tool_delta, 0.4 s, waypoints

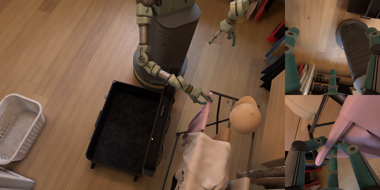R 455 1334 564, 85 41 -33, -38 91 16, 10, tips 0 -23 147, 5 6 149, -5 6 149. L 514 1112 895, 0 100 0, -91 0 -41, 142, tips 0 82 147, 71 -41 147, -71 -41 147. Camera 2157, 2 91 41, 100 -2 0

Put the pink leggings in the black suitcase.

R501498502500500500496t500510496i486490490m513490490 L501499501500500500500
